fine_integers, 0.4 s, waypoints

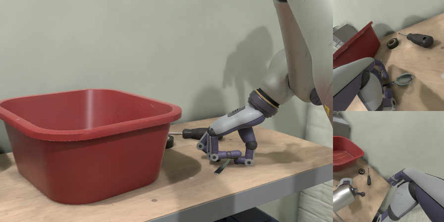R 536 -81 1150, 1 0 -100, 91 41 1, 106, tips 16 -12 136, 28 115 137, 5 116 138, -18 116 134. L 545 116 787, 0 0 -100, -47 -88 0, 8, tips 17 -30 112, 25 -72 113, 6 -36 98, -11 -31 88. Camera -182 489 1105, 93 -30 -23, -31 -95 1
53606,-8066,114965,17031,26315,114,10560,1643,-1218,13571,2838,11472,13732,550,11578,13785,-1762,11581,13386,54460,11622,78674,-30476,7538,-15,801,1721,-2967,11226,2507,-7225,11290,550,-3612,9835,-1089,-3061,8801

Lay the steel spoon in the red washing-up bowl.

53621,-8075,114957,17032,26316,112,10560,1639,-1214,13572,2838,11469,13733,550,11575,13786,-1762,11577,13388,54436,11514,78774,-30494,7575,37,454,1726,-3368,11335,2511,-6893,11482,550,-3646,9801,-1090,-3090,8754
